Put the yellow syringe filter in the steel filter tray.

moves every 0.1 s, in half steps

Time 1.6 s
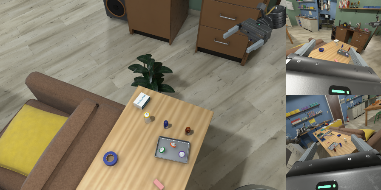C555 R573680430417507445447514583110e677707436 L488686271480507598597513519110e542716169

R500500500500500500460
R489506494501502496460
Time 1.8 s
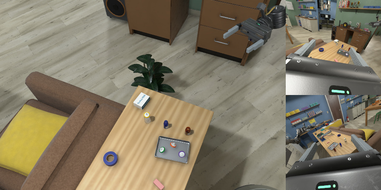C555 R573680430417507445447514583110e677707436 L488686271480507598597513519110e542716169

R469516486503504492460
R441528471507508484460
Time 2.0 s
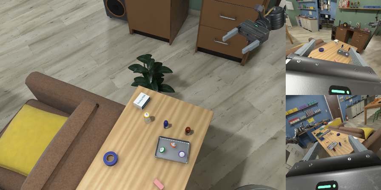C555 R569682428416511447448514584086e675707436 L488686271480507598597513519110e542716169

R418542460511510477460
R404550454514512472473
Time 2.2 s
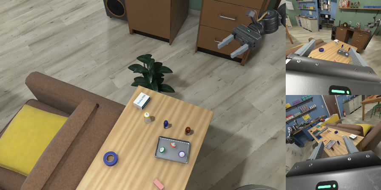C555 R561686424416520450452515587057e671705438 L488686271480507598597513519110e542716169

R400552453513514470500e407492516
R398554451513516470500e388500509
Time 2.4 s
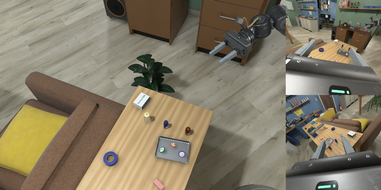C555 R551691419416530455458516589052e663704440 L488686271480507598597513519110e542716169

R398554451513514470500
R400556453516514470500e380482501
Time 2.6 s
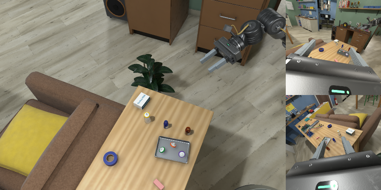C555 R544695416417538459462516591052e651704440 L488686271480507598597513519110e542715169

R403556453514514469500e383470498
R404556454513514470500e387460494
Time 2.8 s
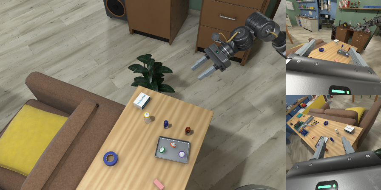C555 R532702410420550466469515594052e640702440 L488686271480507598597513519110e542715169

R403556453513514470500e383454487
R403558456516514470500e381444480
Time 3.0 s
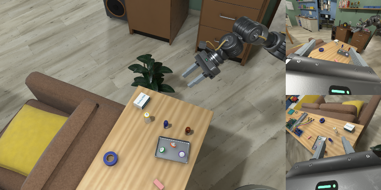C555 R522707405424559472474513596052e628697439 L488686271480507598597513519110e542715169

R404560457516514470500e380444470
R404562457514516469500e377442458
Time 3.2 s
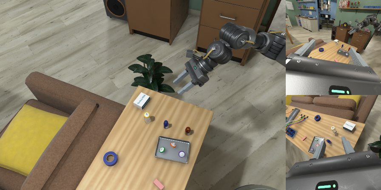C555 R513713401429567478480511597052e617692436 L488686271480507598597513519110e542715169

R407564457513516470500e373448443
R407564460513514470500e374448430
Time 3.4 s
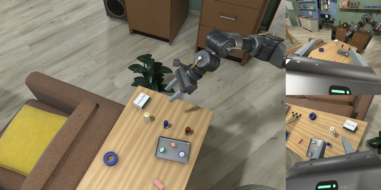C555 R504720397435575484486509599052e605687431 L488686271480507598597513519110e542716169

R410570463516514470500e376458415
R420566470516514473500
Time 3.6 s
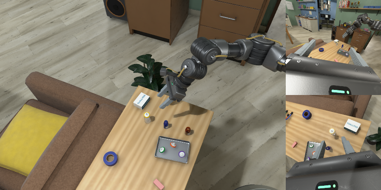C555 R497724395441580489489506599052e593683423 L488686271480507598597513519110e542715169

R435562477511512477500
R455546486509510483500
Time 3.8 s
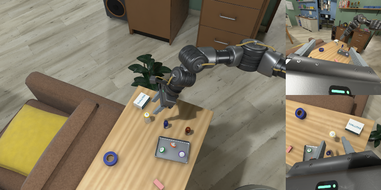C555 R489732392448586495494502600052e584681415 L488686271480507598597513519110e542716169

R473536493506506489500
R486522497504504493500
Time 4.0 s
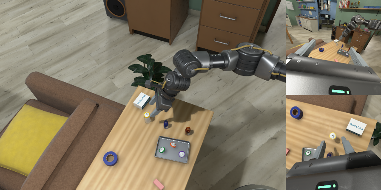C555 R487735391451587498496501600052e579680409 L488686271480507598597513519110e542716169

R493512501
R496506499
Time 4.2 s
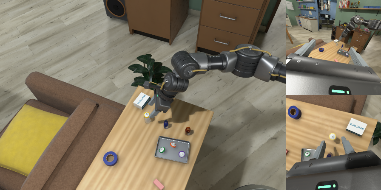C555 R486736391452588499497500600052e578680407 L488686271480507598597513519110e542716169

hold
hold
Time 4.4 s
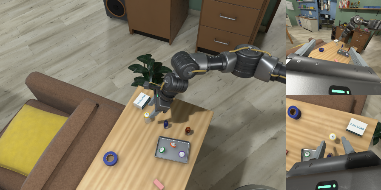C555 R486736391452588499497500600052e577680407 L488686271480507598597513519110e542716169

hold
R496510499
R487522496
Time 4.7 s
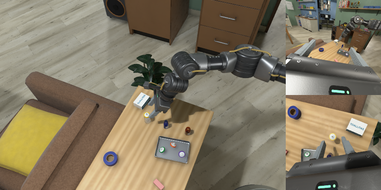C555 R486737391452588499497500600052e577680407 L488686271480507598597513519110e542716169

R482534496
R479536496
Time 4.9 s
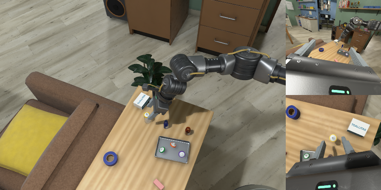C555 R484740390452588498497500600052e576681405 L488686271480507598597513519110e542716169

R484530499
R490520499500500500469
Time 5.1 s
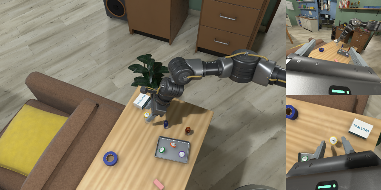C555 R482743390452588499497500600052e575683403 L488686271480507598597513519110e542716169

R494510500
R497506500
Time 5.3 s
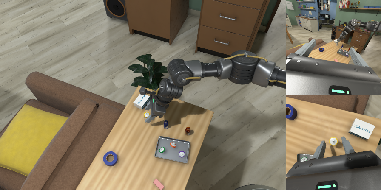C555 R482745390452588498497500600046e574683402 L488686271480507598597513519110e542716169

hold
hold
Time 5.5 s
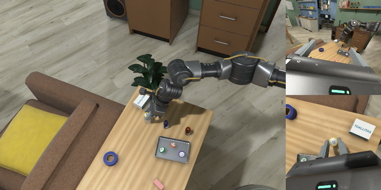C555 R481745390452588499497500600027e574683402 L488686271480507598597513519110e542716169

R500500500
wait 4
R500492500
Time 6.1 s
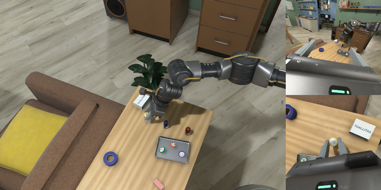C555 R481745390452588499497500600027e574683402 L488686271480507598597513519110e542716169

R500482500
R500468497500494500500
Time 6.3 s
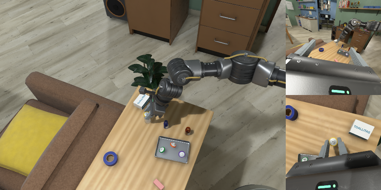C555 R481743390452588498497500600027e574683402 L488686271480507598597513519110e542716169

R506460492500486500500
R516456476501480499500
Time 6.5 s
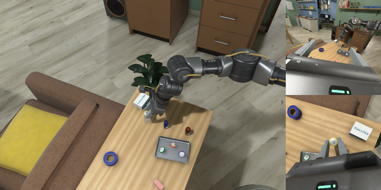C555 R482739389452588496491500600027e574680402 L488686271480507598597513519110e542716169

R527458456500476497500
R539468437500470497500
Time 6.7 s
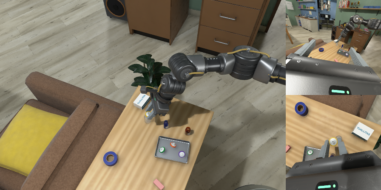C555 R485735384454588492483500599027e575678404 L488686271480507598597513519110e542716169

R547480425500468497500e514490520
R553492417500466497500e514486520
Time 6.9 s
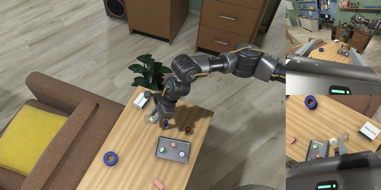C555 R489733377455588488472499596027e576678406 L488686271480507598597513519110e542716169

R553498417500466497500e508482514
R554506415500464497500e507492510
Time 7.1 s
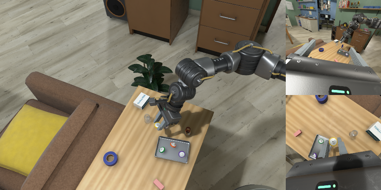C555 R493733371457589484464499593027e577676407 L488686271480507598597513519110e542716169

R554512415500464497500
R551524418500466497500
